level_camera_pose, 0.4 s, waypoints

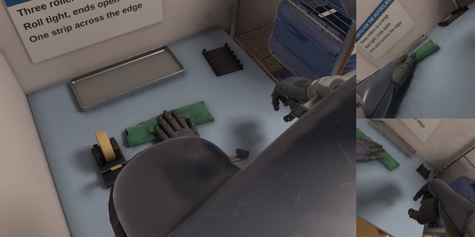R 242 706 578, -5 100 8, -51 -9 86, 12, tips 15 28 124, 15 66 125, 6 44 74, -10 41 66, -21 39 59. L -14 832 560, -20 90 40, 39 44 -81, 30, tips 56 -103 74, 27 -144 96, 5 -154 102, -17 -145 98, -39 -122 87. Base. Camera 1643, -3 78 62, 100 3 0
R561676394495600508449491586012t500500500i500500500m500500500r500500500l500500500 L497708390480590540539544419030t500500500i500500500m500500500r500500500l500500500 B500500500

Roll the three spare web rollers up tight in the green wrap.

R561676394495600508449491586013r500500499l500500499 L499702385481590539539544419030r499502500l500498497
